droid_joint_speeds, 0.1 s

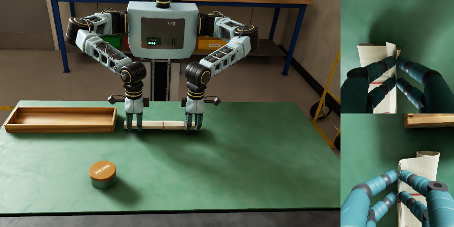R joints 101 23 -110 77 104 -77 -129, 545 -108 41, 0 0 -100, -100 1 0, 0, tips 18 -5 132, 19 9 131, -19 10 132, -19 -5 132. L joints 98 24 -106 76 -79 80 50, 547 108 43, 0 0 -100, 100 -1 0, 0, tips 18 5 132, 19 -9 132, -19 -9 132, -19 6 132. Torso joints 655. Base. Camera 1448 -42 706, -83 6 -56, 4 100 4

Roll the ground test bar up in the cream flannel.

[0.00, 0.00, 0.00, 0.00, 0.00, 0.00, 0.00, 1.00, 0.000, -0.122, 0.085, 0.000, 0.123, 0.124, 0.000, 0.124, 0.129, 0.000, -0.126, 0.128, 0.00, 0.00, 0.00, 0.00, 0.00, 0.00, 0.00, 1.00, 0.000, 0.118, 0.083, 0.000, -0.120, 0.125, 0.000, -0.123, 0.130, 0.000, 0.124, 0.129, 0.000, 0.000, 0.000, 0.00]
